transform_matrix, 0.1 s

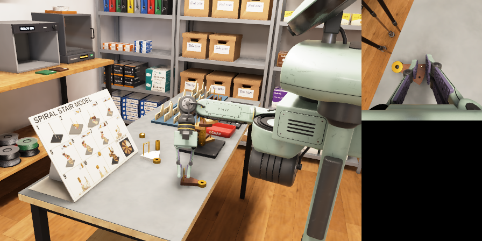R 550 -138 48, -22 45 -87, 90 43 0, 18. Base. Camera 112 755 604, 43 -84 -34, -88 -47 4
matrix: -0.372 0.902 -0.218 0.550 0.782 0.431 0.450 -0.138 0.500 -0.003 -0.866 0.048; gripper: 0.018
base: 0.000 0.000 0.000

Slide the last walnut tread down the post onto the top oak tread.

gripper: 0.000
